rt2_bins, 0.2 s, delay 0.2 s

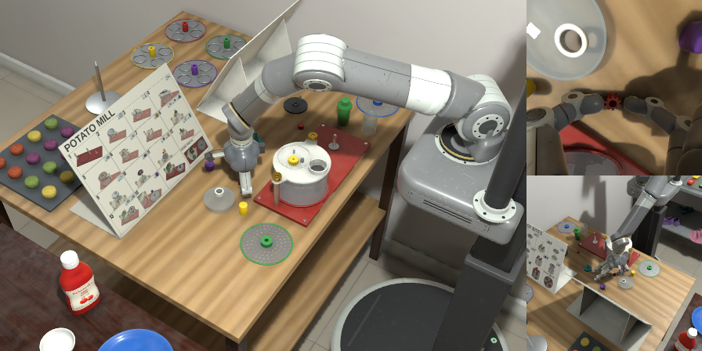R 610 144 5, 5 -4 -100, 71 -70 6, 24, tips 0 -25 158, 30 123 159, 0 22 160, -30 124 157. Camera -149 1188 1373, 38 -58 -72, -84 -55 0

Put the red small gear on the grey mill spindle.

0 128 128 128 128 128 128 232 128 129 128 128 128 128 128 126 128 128 128 128
